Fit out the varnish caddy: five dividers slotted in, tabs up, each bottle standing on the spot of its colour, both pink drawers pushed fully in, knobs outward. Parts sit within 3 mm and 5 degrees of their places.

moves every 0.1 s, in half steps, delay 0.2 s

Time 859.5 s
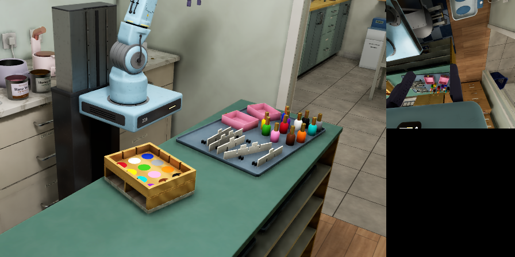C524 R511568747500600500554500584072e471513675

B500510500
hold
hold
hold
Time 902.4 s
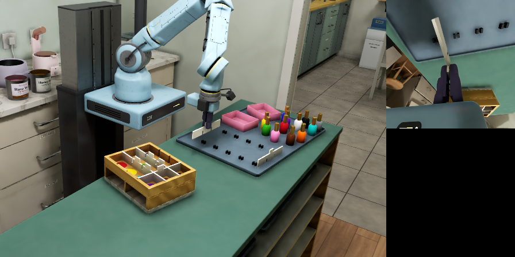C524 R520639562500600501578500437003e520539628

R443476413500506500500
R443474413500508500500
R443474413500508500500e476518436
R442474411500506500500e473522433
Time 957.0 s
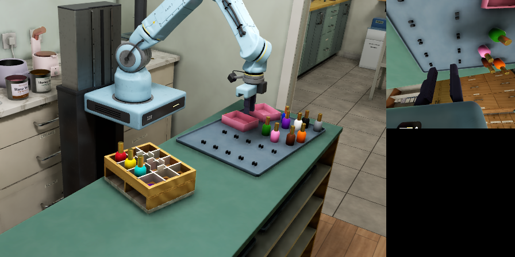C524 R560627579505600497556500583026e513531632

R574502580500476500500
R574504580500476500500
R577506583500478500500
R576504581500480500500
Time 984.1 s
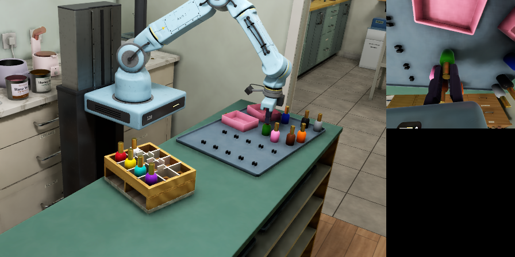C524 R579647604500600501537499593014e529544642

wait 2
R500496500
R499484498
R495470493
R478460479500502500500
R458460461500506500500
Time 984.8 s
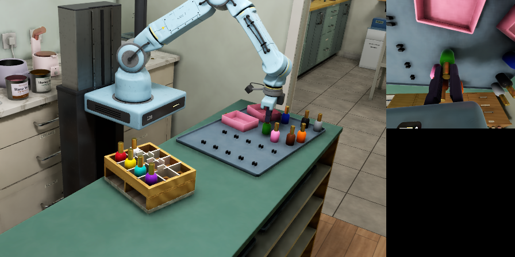C524 R579644604500600501537499593014e528543642

R440466442500512500500
R429478432500516500500
R424484425500520500500
R422484424500524500500e473484470
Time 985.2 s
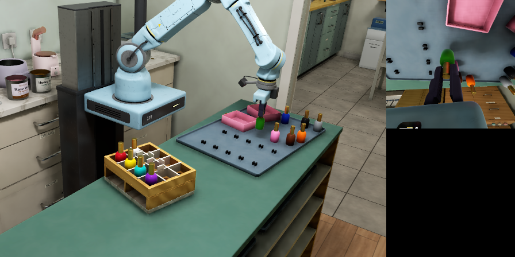C524 R569637595500600501543499590014e522537638

R425484427500524500500
R426484429499524503500
R424482425499526503500
R422482426500526500500
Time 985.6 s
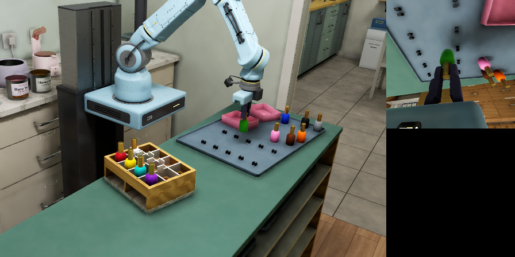C524 R553634579500600501557499582014e515533631

R422484426500526500500
R422484426500524500500
R424484425500524500500
R425484427500524500500
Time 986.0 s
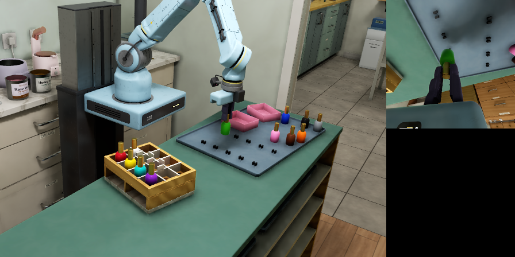C524 R536630562500600501572499569014e509531623

R423484428500526500500
R425484427500526500500e483508459
R422484426500526500500
R428484428500524500500
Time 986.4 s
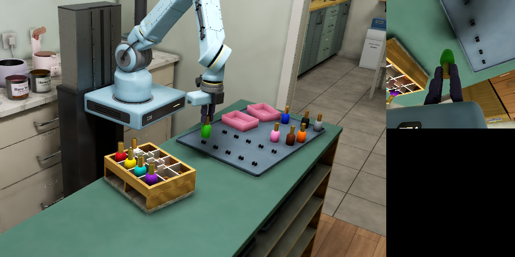C524 R520626547501600501584499554014e503531614

R425482427498524501500
R425484427498524501500
R423484428500524500500
R422484426500524500500
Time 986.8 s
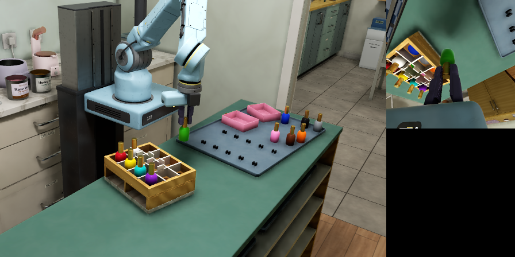C524 R503623531500600500593500538014e499534604

R425484427500522500500
R428486430500518500500e472532447
R443498445500510500500
R457512459498506501500
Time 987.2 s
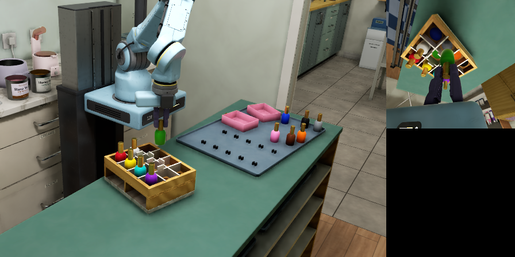C524 R487619515501600501598499522014e492539592

R478520477
R490522491
R499514498500500500500
R500506500
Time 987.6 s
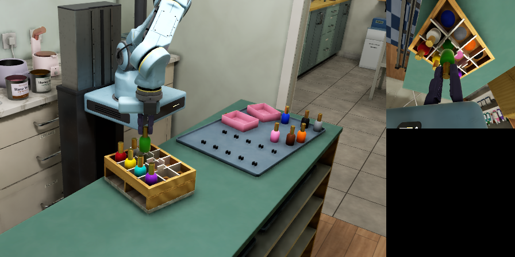C524 R479622507500600500598500518014e488544584

hold
hold
R501514502
R501532502
R501544502
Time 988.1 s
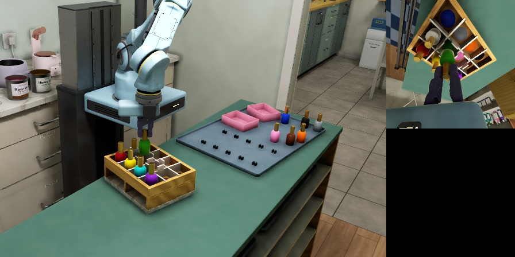C524 R479624507500600500598500518014e488545583

R500546500
R500536500
R500524500
hold
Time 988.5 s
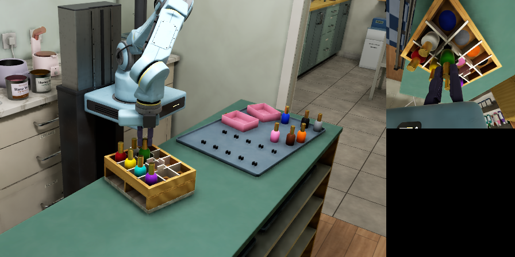C524 R479632507500600500598500518014e489548581

R500502500
hold
hold
R501500502499500498512
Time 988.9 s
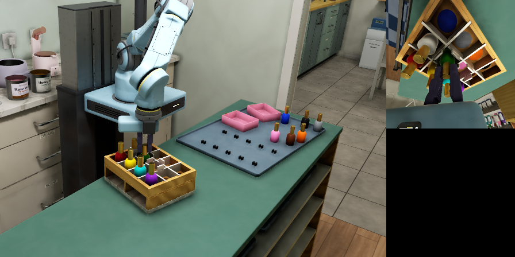C524 R479635507500600500598500518014e489549580

hold
hold
hold
R500498500
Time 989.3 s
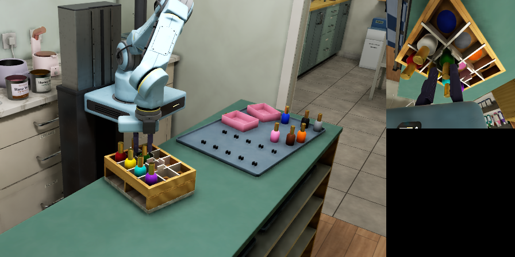C524 R479635507501600500598499518026e489549580

R500484500
R503468501
R512454508
R522452517501498502500
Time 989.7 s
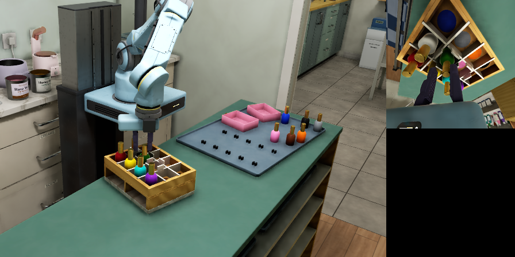C524 R479633507501600500598499518026e489548581

R545466536500494500500
R567488555500488500500e536472550
R579500563500482500500e541476554
R583502566500478500500
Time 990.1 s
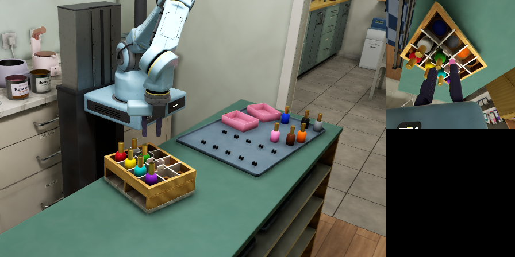C524 R486624513501600500598499521026e491543587

R583504566500476500500
R585504567500476500500
R585506565501476502500
R583504566501476502500
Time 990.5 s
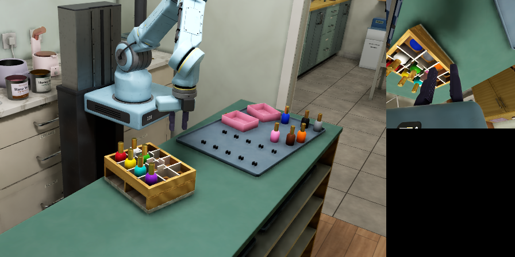C524 R504625527501600500593499537026e498537598

R583504566500476500500
R583504566502476499500
R583504568502476499500e529496544
R583506566500476500500
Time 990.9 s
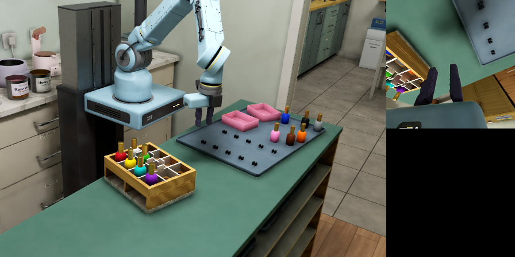C524 R523626542500600500585500553026e504534609

R583506566500476500500
R582504564500476500500
R585504565500476500500
R583504566500478500500
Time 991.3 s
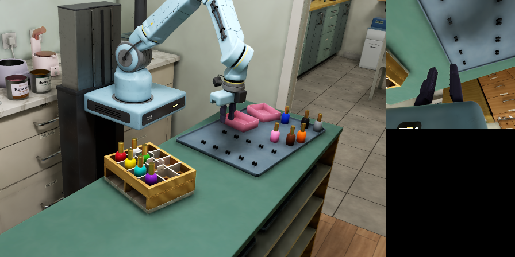C524 R543627558500600500572500569026e512534620

R583504566500478500500
R583504566500476500500
R583506568500476500500e531518535
R583506566500476500500e533522534
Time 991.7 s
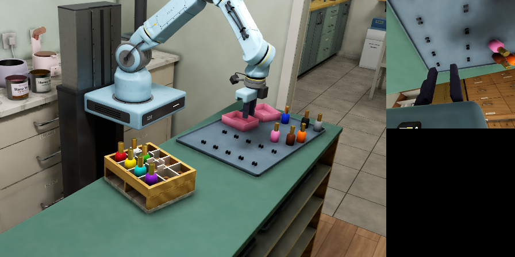C524 R559628570500600500561500579026e516535626

R583504566502478499500e532524532
R579506563502482499500
R564514552500490500500
R547524537500494500500
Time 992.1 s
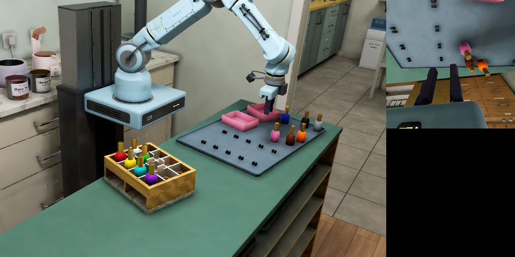C524 R577629585500600501547499588026e523540633

R525528520
R509526507
R501514502
hold
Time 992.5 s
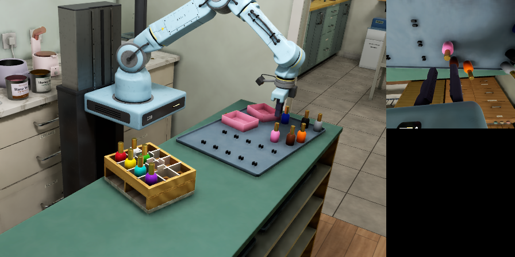C524 R585634592500600501543500590026e528545636

hold
hold
R500510500
R500520500
R500526500
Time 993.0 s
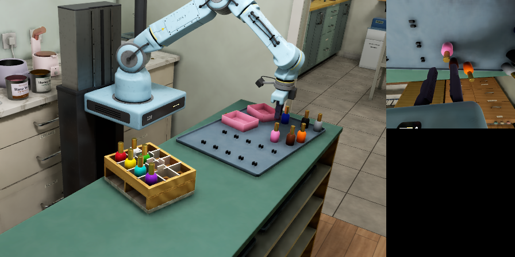C524 R585635592500600501543499590026e529546636

R500524500
R500530500
R499534498
R498530496
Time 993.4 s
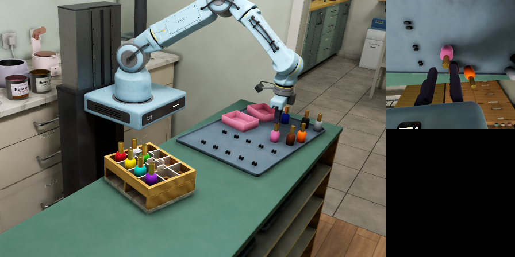C524 R585641592500600501543499590026e530548635

R498520496
R500510500
R500504500
hold
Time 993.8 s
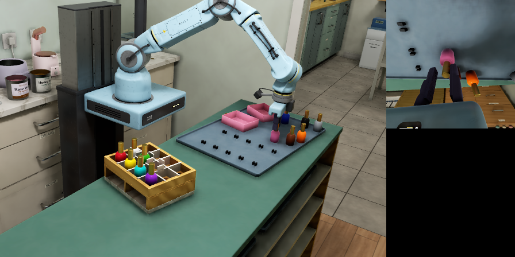C524 R585646591500600501543499590026e532551634

hold
R500500500500500500474
hold
hold
hold
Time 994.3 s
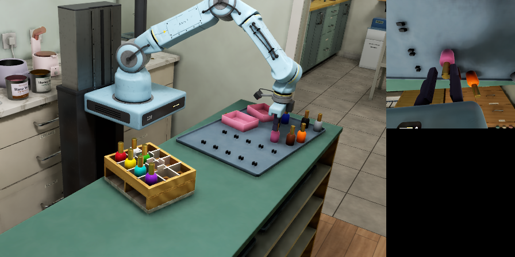C524 R585647591500600501543499590025e532551634

hold
hold
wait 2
R500492500
R497474499
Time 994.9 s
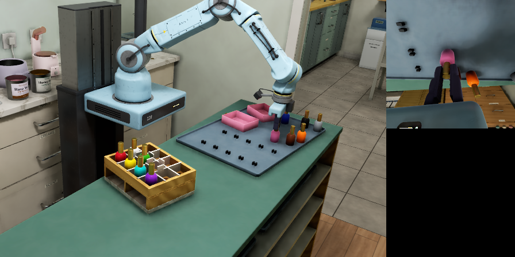C524 R585647591500600501543499590014e532551634

R486462486500502500500
R464458465500504500500
R443464445500508500500
R429470432500514500500
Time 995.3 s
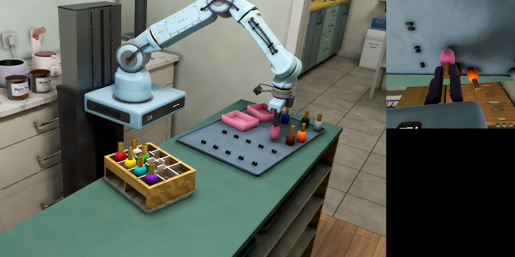C524 R583641589500600501544499590014e530548634

R423480428500518500500
R420482425500522500500e472480468
R417482423500524500500
R420482425500524500500
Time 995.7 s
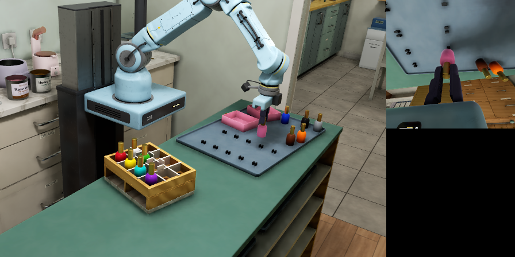C524 R568635575500600501554499584014e523542627

R420484425500524500500
R418482421500526500500
R419482423501526502500
R422482426499524503500
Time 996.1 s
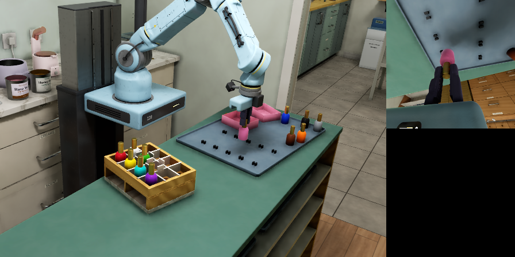C524 R548631556501600501570499571014e515538617

R419482423498524501500
R417482423500524500500e474504457
R417482423500524500500e475510454
R420482425500524500500e472512453
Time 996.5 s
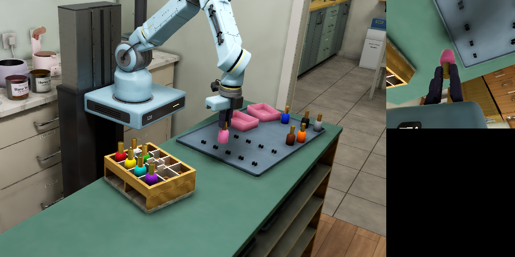C524 R530627540500600501582500557014e509538608

R419482423500524500500e469514450
R418482421500524500500e467516446
R420484425500524500500e467520446
R420482425500524500500e465524445
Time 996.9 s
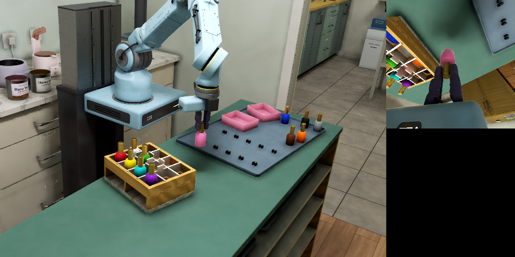C524 R515624525500600501590499544014e504540600

R420482425500522500500
R422484426498520501500
R431490435498516501500
R444502447500508500500
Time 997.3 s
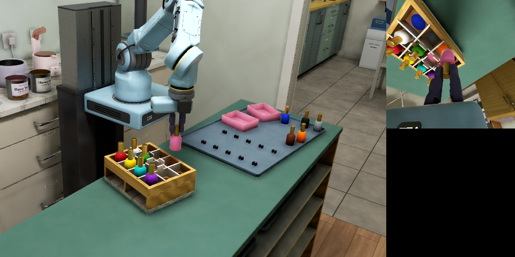C524 R498620509500600501596500528014e496545588

R462514464500504500500
R482524482
R498520496
R500510500
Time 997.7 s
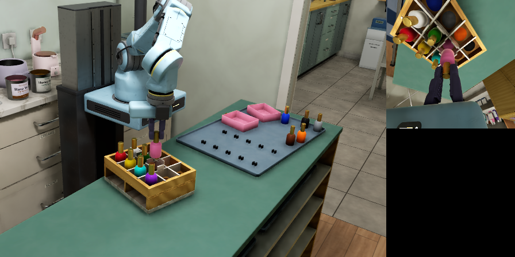C524 R487621498500600501598500522014e488552578

hold
hold
hold
R501516502
R503534501
